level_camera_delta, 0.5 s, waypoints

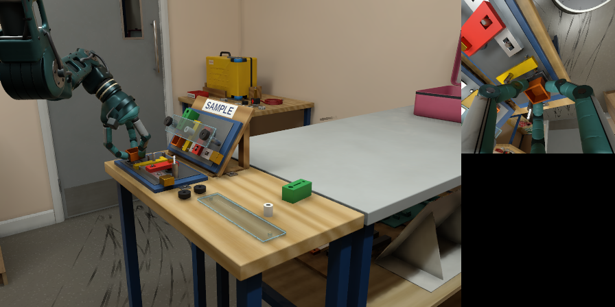R -259 293 996, 15 97 21, -90 5 44, 34, tips 0 -26 152, 19 11 151, -24 14 152. Base. Camera 1192, 0 29 96, 100 1 0

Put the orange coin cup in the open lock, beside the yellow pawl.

R501505500498500500484t500505498i499499500m504495498 B500500500
